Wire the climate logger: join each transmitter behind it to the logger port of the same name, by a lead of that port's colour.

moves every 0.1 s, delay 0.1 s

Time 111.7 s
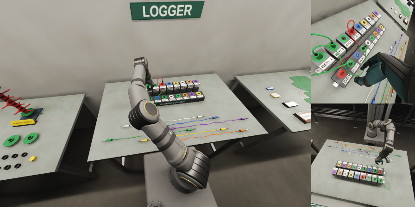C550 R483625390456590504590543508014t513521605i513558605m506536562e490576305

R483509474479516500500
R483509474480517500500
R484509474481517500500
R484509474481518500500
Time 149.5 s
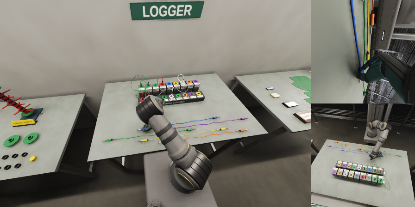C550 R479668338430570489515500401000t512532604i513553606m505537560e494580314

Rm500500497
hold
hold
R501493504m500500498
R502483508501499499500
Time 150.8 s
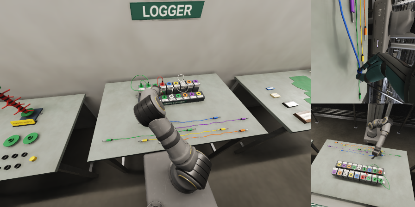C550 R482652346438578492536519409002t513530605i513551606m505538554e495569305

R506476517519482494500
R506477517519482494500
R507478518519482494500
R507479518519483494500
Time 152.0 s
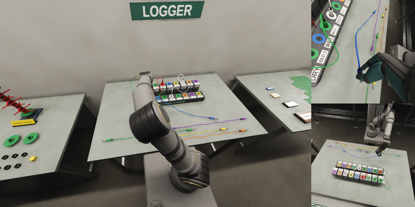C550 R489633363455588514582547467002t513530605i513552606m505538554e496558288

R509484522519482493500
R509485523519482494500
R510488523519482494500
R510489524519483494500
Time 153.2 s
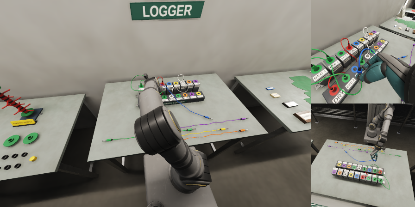C550 R498624386457580542587525543002t513530605i513551606m505538554e501553281

R512509526520482494500t502516495i503484495m500500499
R512514528519483494500t502516494
R512523528515487495500i503483494
R511531526510492497500
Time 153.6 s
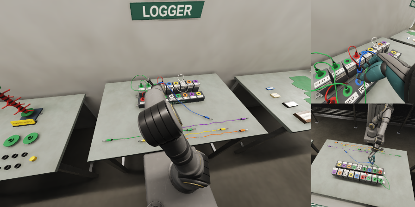C550 R501627395454574549578508562001t513531605i514552607m505538553e503553286

R508533519t501515495
R505528511502498500500
R503518504t501513496i502485495
Rt501509497i501490497
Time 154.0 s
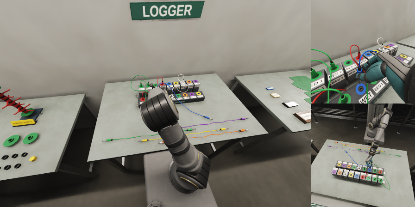C550 R504636401452571552573500568002t513530605i514551606m505538553e502557296

Rt501508497i501491497m500500501
Rt501509497
hold
Rm500500501
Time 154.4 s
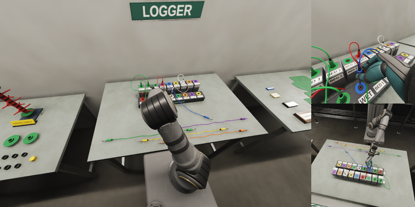C550 R504639401452571552573500568002t513530605i513551606m505538554e502558297

R500501500
R501506500
R501513499
R502516499
R501517499
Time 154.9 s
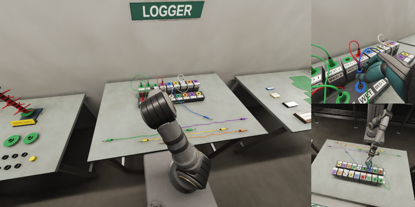C550 R504641401452571552573500568002t513530605i513551606m505538554e502559298

R501514500
R501511500t500508498i501490497
R501509500
R501507500
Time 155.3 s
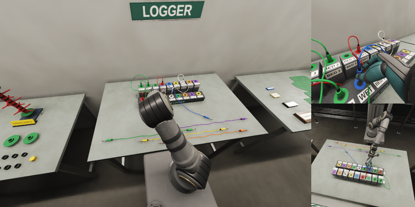C550 R504645401452571552573500568003t513529605i513551606m505538554e500561300

R501506500
hold
hold
hold
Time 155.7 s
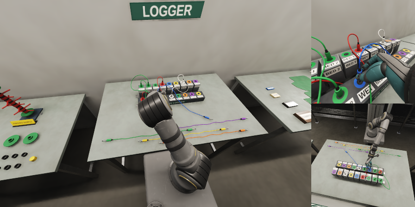C550 R504647401452571552573500568003t513529605i513551606m505538554e499562301

hold
R500501500t501514495i502486495m500500501
R499503500t502520492i504480492
R499505500t502522491i504478491m500500499
R499507500
R500509500
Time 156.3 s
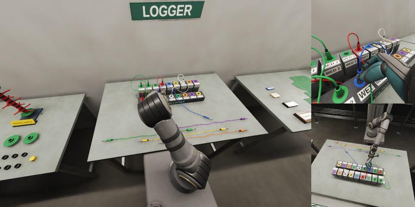C550 R504648401452571552573500568001t512530605i513551606m505537555e499563302

R500512500t503523490i504476489m500500499
R500514500t504527487i505472486
R499515500t504530485i505469483
R500517500t505534482i507466480
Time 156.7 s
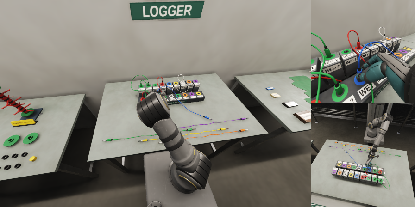C550 R504650401452570552573500568001t513531605i514550606m505538553e498565303

R499518500t505536478i507463476e492512506
R499517500t506539475i509460472e492512505
R499515500
hold
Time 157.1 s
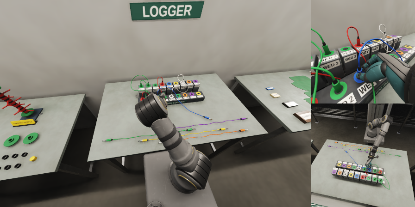C550 R504654401452570553573499568000t514532604i514551606m505537553e496567305

Rt504538476i508460473
R500508501t502528485i506469482m500500502
R500503501t499507496i501489495m500500504
Rt498491500i499505499m500499508
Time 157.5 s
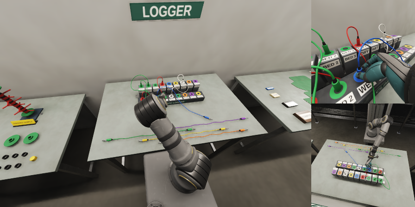C550 R504654402451569553573499568000t515532604i514551606m505537553e495568305

Rt498489500i499507499
R500501500t498489501i499507500m500500505
Rt499494500m500500504
Rt499499500
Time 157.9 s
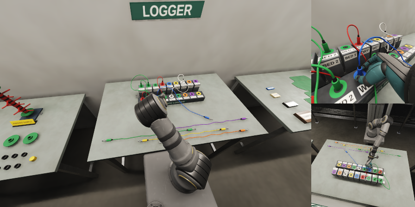C550 R504655401452571552573500568012t513522604i513557605m505536561e496567304

Rm500500502
Rt500501500
hold
R504497497
R511490492i499500500m499500500
R518479485i499499500
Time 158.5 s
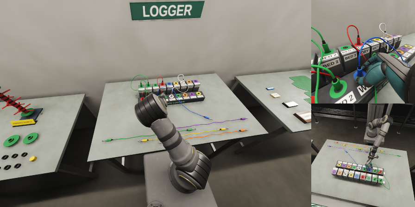C550 R504654401452571552573500568014t513521604i513559605m505536564e496567304

R524466479m500500499
R526456477497499496500i500499500
R525450478493498491500m500501499
R526454480489497486500
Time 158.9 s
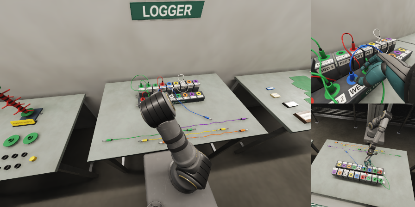C550 R510645395452571552573499568014t513521604i512558605m505536563e503558298

R531463481486496483500m500500499
R537474482485496481500
R542484483485496481500
R544492484485496480500
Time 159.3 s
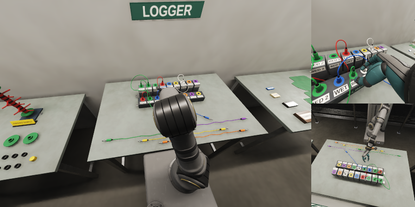C550 R519633389464584540570496571014t513521604i512558605m505537562e511549287

R545498485485496480500
R546502486485496480500
R547503486485496480500
R546504486485496480500
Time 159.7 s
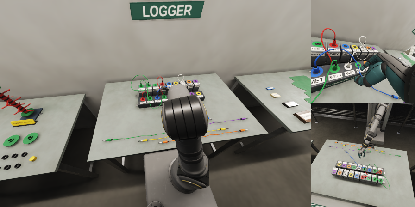C550 R534632383482595524565494575014t513521604i512558605m505536562e515547285

R546505486485496480500
R546505486485496480500
R546506486485496480500e499503511
R546506486485496480500
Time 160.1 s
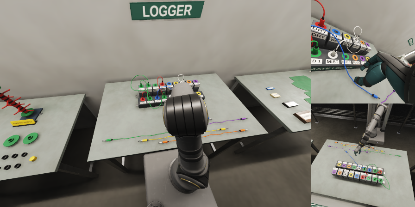C550 R549633378502600508560493579014t513521604i512558605m505536562e516548287

R546507486485495480500
R545508486485495480500
R545511486485495480500
R544515486485496479500
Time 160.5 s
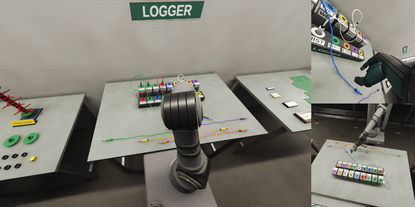C550 R564635373523597492555493583014t513521604i512558605m505536562e515550292

R543519487485496479500
R540524488485496480500
R538528488485496480500
R536533489486496481500
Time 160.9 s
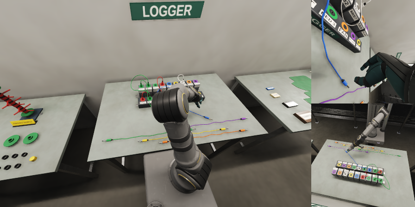C550 R578641368545587479550496587014t513521604i512558605m505536562e509556300

R533537489488496484500
R528536491491497488500
R523530492
R516521495
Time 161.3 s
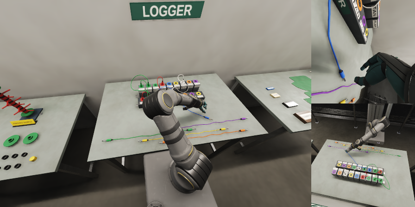C550 R589651364561573470545499589014t513521604i512558605m505536562e501571312

R509512497499500499500
hold
hold
hold
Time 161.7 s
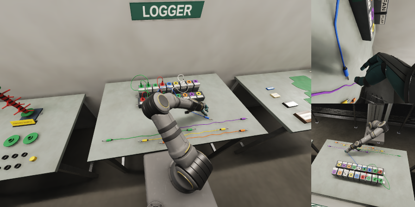C550 R593656363563571468545500589014t513521604i512558605m505536562e500577316

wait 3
R503508499
R505516497500499500500
R507526496
R508530496
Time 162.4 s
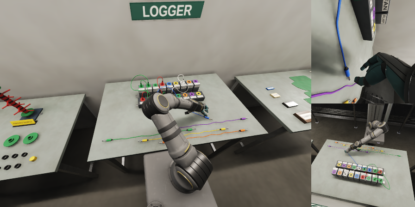C550 R593658362563571468545500589014t513521604i512558605m505536562e499579318

R506528497500499500500
R504523499
R502515499
R501508500
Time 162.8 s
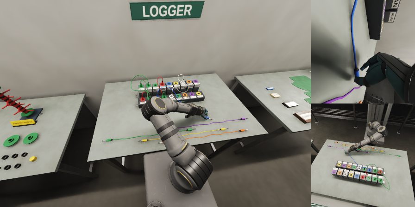C550 R595667361564571469544500590014t513521604i512558605m505536562e498589321

hold
Rt500502500i500497500
Rt501504500i501495500
hold
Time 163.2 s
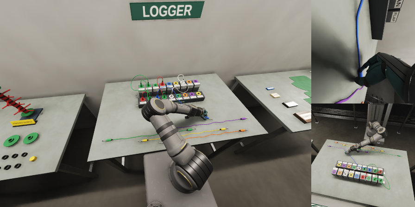C550 R595669361564571469544500590013t512522604i512557605m505536562e498591322

Rt501504500i501494500
Rt501504500i501493499
Ri501493499
Rt500504500i501492499
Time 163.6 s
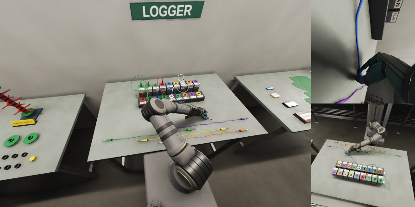C550 R595668362564571469544500590007t512526604i513554606m505536562e498591322

hold
Rt500504500i501493500
Rt501503499i501494498
Rt501508497i502490496m500500498
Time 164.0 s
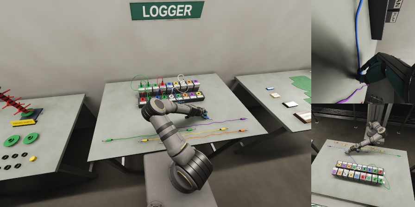C550 R595668362564571469544499590004t512528605i513551607m505536562e498591322

Rt502512495i503485493m500500497
hold
Rt501512496m500500497
Ri502486495
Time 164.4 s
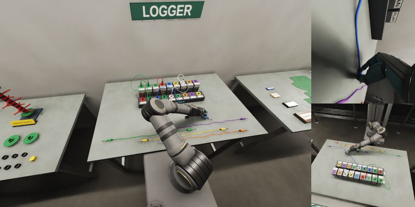C550 R595668362564571469544500590002t513529604i513550605m505537559e498591322

Rm500500497
hold
hold
R498493502m500500498
R494484506
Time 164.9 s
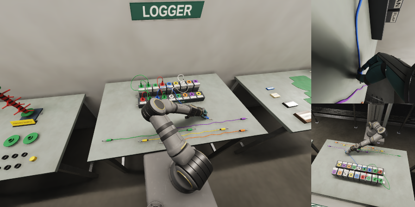C550 R595668362564571469544500590002t513529604i513550605m505537556e498591322

R489469512502501503500t501510497i502488496m500500498
R484459518505502506500t501506499i501492498m500501498
R481454522508503512500t501505499i501494498
R478453525511503516500
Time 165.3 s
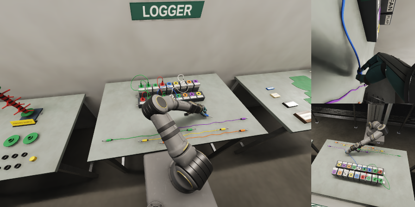C550 R592661364562573470544499590003t512528604i513550605m505537554e500581319

R477454527513504519500m500500501
R475456529515504520500
R474458530515505520500
R472460531515505521500
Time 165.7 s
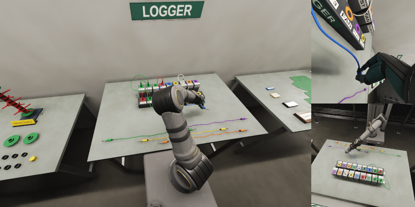C550 R585648373546586478548496587004t513527604i513550605m505538554e511562310

R472462532515505521500
R471463532515504521500
R471463532515504520500
R471463532515504520500
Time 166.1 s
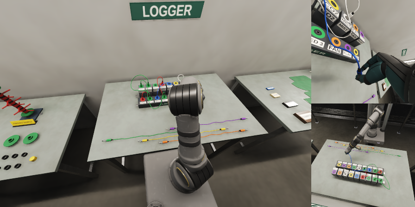C550 R575636383525597492554493584004t513527604i513550605m505538554e522553303

R471463532515504521500
R471464532515505521500t501508498i501493498
R471465533515505521500t501510497i502491498m500500499
R470467533515505521500t501511497i502490497
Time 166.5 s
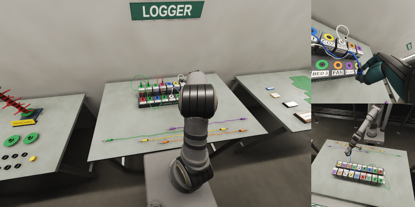C550 R565625394503600507560493580004t513528604i513550605m505538554e527550299

R469471534515504521500t501512496i502488496
R467476536516504521500t501513496i501487495
R465482537516504521500
R464488539516505521500t501513495i502487495
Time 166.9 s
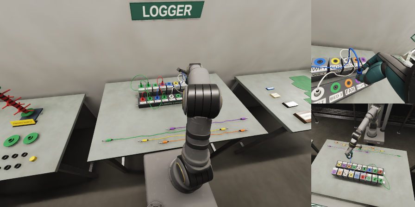C550 R555615405481595524565494576003t513528604i513550606m505538553e529550300

R463495539515505521500m500500499
R463502540515505520500
R462510541514504519500
R462519541513504518500
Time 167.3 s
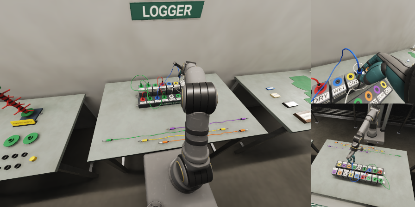C550 R542612418463584540570497571003t513528604i513549605m505538553e529553305

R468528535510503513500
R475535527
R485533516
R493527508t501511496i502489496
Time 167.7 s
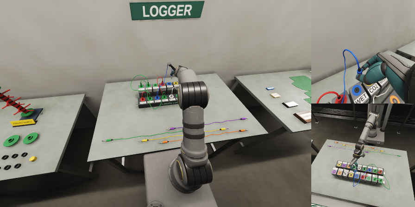C550 R531619430453572551573500568003t513528604i513549605m505538552e529560314

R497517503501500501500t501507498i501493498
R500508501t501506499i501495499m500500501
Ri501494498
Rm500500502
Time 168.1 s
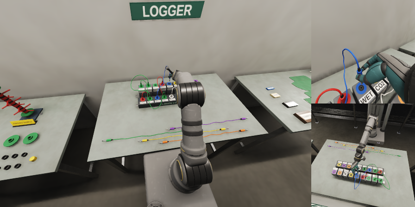C550 R529626432452571552573500568003t513528604i513550606m506538553e529563317

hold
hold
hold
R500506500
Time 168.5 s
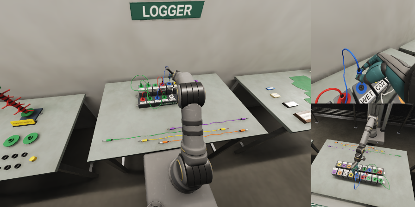C550 R529626432452571552573500568003t513528604i513550606m506538554e529563317

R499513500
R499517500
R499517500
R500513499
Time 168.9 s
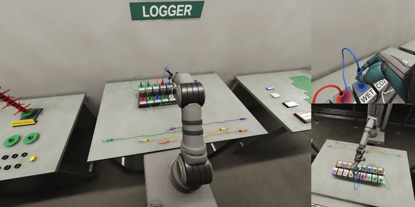C550 R529630432452571552573500568004t513528605i513550606m506538554e530564318

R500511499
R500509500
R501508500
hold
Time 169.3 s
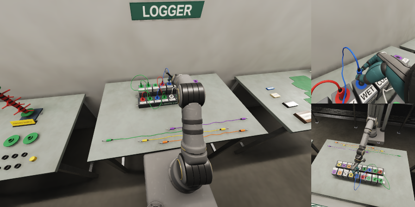C550 R529633432452571552573500568003t513528605i513550605m506538554e530565319

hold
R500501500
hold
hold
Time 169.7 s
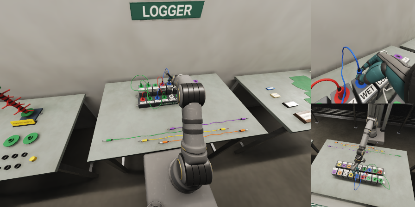C550 R529635432452571552573500568004t513528605i513550605m506538554e531566320

hold
R502501499t502511496i502490497
R503502498t502518493i503483493
R503505498t502519492i503481492m500500499
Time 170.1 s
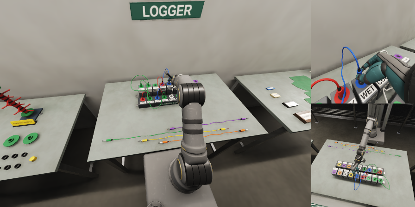C550 R529635432452571552573500568003t513529604i514550606m506538554e531566320

R503507499
R501509500
R500511500i502480492m500500499
R499514500t502520492i502478490
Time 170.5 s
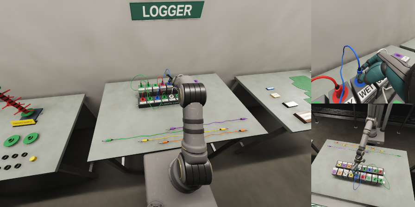C550 R530637432452570552573500568002t513530604i515550606m506538554e532566320

R499515500t503523490i503475488
R499516499t504527487i505471485
R499518499t504530484i505468481
R499518500t504534481i506465478
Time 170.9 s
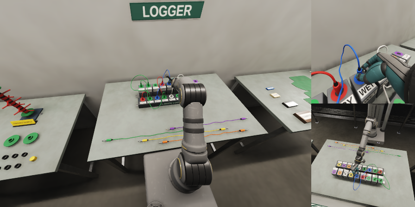C550 R530640432452570552573499568001t514530604i514550606m506538553e533568321

R499516500t505536478i508463475
hold
R499512500t503529485i506470483
R499507500t500510496i501489496
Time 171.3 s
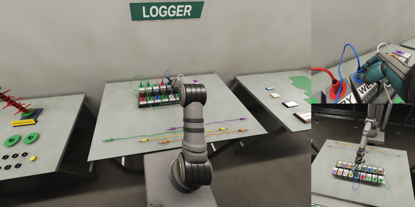C550 R530641432452570553573499568001t515530603i514550606m506538553e534569323

R500503500t499499500i500501500
R500502501t499499500i500501500
Rt499498500i500501500
Rt499498500i500501500
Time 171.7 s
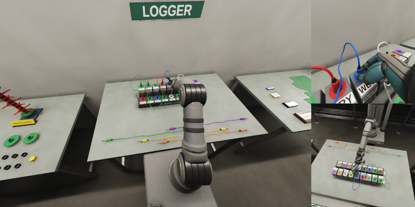C550 R530642431452571552573500568004t515528604i514552606m506538553e534569322

R500499500t499494500i500505499m500500501
R500499500t499493500i500506499m500499505
Ri499504500m500500505
Rt499498500m500500505
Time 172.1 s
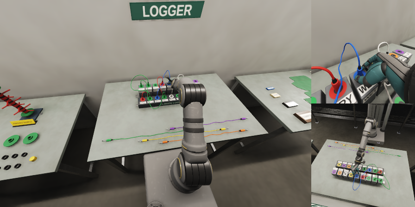C550 R530642431452571552573500568012t514522604i514557605m506537556e533569322

Rt499500501m500500505
R504496496t499500501m500500502
R511489490m500500502
R518477482499500500500m500500502
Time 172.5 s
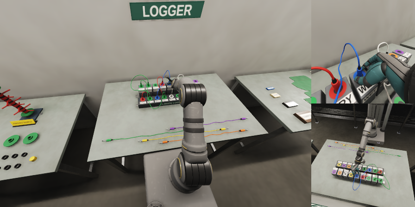C550 R530642431452571552573500568014t513521605i513558606m506537560e533568322

R524464476498501500500
R524457475495504501500
R521456478490509503500
R514461479485513505500
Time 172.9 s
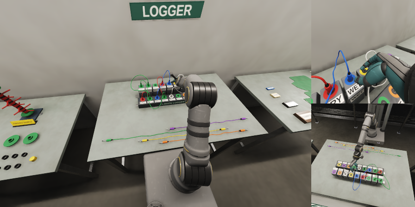C550 R537631424453572551575502567014t513521605i513558606m506537562e536561315

R509467478483516506500
R506475474482518507500
R504483470481519506500
R502491468481519506500
